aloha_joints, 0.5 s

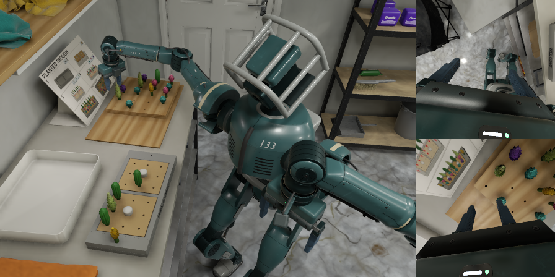R joints 77 113 -70 67 -95 92 -139, 143 -780 171, 1 -16 -99, -100 -4 0, 48. L joints 138 59 -95 111 -52 114 -120, 319 260 352, 0 0 -100, 0 -100 0, 110. Torso joints 362. Base. Camera 727 416 960, -54 -53 -66, -71 70 2
[2.412, 1.030, -1.655, 1.943, -0.902, 1.983, -2.102, 1.00, 1.346, 1.979, -1.227, 1.167, -1.653, 1.607, -2.419, 0.44, 0.362, 0.000, 0.000, 0.000]

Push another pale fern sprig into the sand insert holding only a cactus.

[2.413, 1.030, -1.655, 1.942, -0.901, 1.984, -2.102, 1.00, 1.264, 1.792, -1.092, 0.601, -1.765, 1.572, -2.673, 0.44, 0.362, 0.000, 0.000, 0.000]
